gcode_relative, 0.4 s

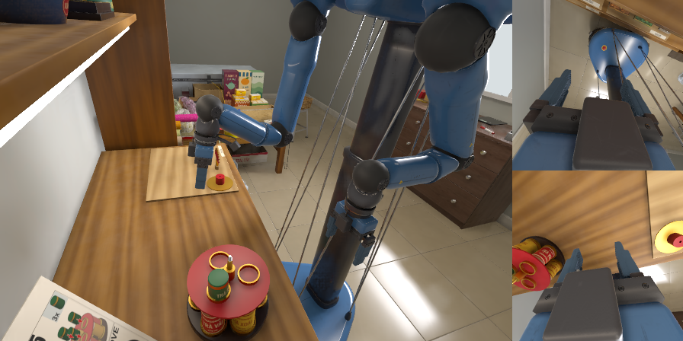R 450 -139 188, 16 4 -99, -34 -94 -9, 62. L 165 216 131, 0 0 -100, 0 -100 0, 94. Base. Camera 629 516 645, -42 -74 -53, -89 45 8

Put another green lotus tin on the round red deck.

T1 G91 G1 X-28.0 Y-91.4 Z-5.0 A-1.1 B-0.2 C-7.3 S62.1
